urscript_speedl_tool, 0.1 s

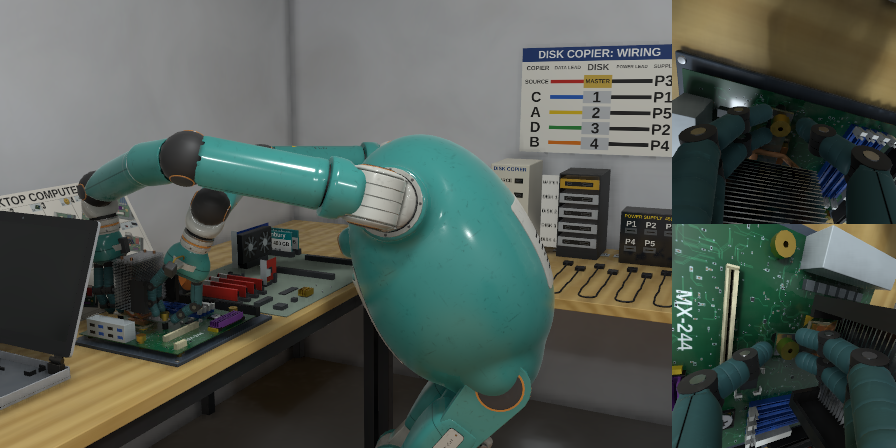R -332 449 1419, -41 90 11, -88 -43 21, 19, tips 0 -19 146, 12 18 147, -12 17 146. L -442 448 1479, 13 99 -2, 26 -1 97, 20, tips 0 19 145, 12 -18 147, -12 -18 147. Base. Camera 500, 0 19 98, 100 1 0

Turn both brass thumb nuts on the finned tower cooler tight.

speedl(in_tool([0.000, 0.000, 0.000, 0.00, 0.00, 0.00]), a=5) # right
rq_move(224) # right
set_thumb([0.000, 0.033, -0.001]) # right
set_index([0.000, -0.034, 0.000]) # right
set_middle([0.000, -0.021, 0.005]) # right
speedl(in_tool([0.000, 0.000, 0.000, 0.00, 0.00, 0.00]), a=5) # left
rq_move(224) # left
set_thumb([0.000, -0.025, -0.003]) # left
set_index([0.000, 0.029, 0.000]) # left
set_middle([0.000, 0.029, 0.000]) # left
set_base([0.000, 0.000, 0.00])
